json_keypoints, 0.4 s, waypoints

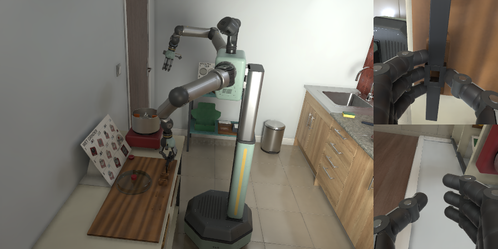R 554 -394 466, 27 9 -96, -28 96 1, 19, tips 0 -19 145, 23 17 147, 0 18 147, -23 17 146. L 363 312 83, -7 0 -100, 100 6 -7, 19, tips 0 18 144, 23 -15 146, 0 -19 147, -23 -15 146. Base. Camera 55 1762 1016, 13 -90 -43, -99 -16 5
{"right": {"points": [522.0, -403.8, 581.7, 559.4, -412.3, 466.3, 548.5, -374.7, 466.6], "thumb": [0.0, -19.3, 145.0], "index": [23.0, 17.3, 146.5], "middle": [0.0, 17.6, 146.5], "ring": [-23.0, 17.4, 146.3]}, "left": {"points": [370.9, 312.6, 202.8, 382.1, 313.3, 81.8, 343.6, 311.0, 84.4], "thumb": [0.0, 17.8, 144.5], "index": [23.0, -15.5, 146.3], "middle": [0.0, -18.6, 147.1], "ring": [-23.0, -15.1, 146.5]}, "base": [0.0, 0.0, 0.000]}

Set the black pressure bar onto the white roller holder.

{"right": {"points": [522.0, -403.9, 581.7, 559.4, -412.4, 466.3, 548.4, -374.5, 466.7], "thumb": [0.0, -19.4, 145.0], "index": [23.0, 17.2, 146.6], "middle": [0.0, 17.9, 146.6], "ring": [-23.0, 17.4, 146.2]}, "left": {"points": [371.4, 310.9, 225.4, 375.2, 311.3, 104.8, 351.6, 309.8, 106.4], "thumb": [0.0, -12.3, 127.9], "index": [23.0, 0.4, 139.5], "middle": [0.0, 0.5, 139.2], "ring": [-23.0, 0.8, 139.9]}, "base": [0.0, 0.2, 0.000]}
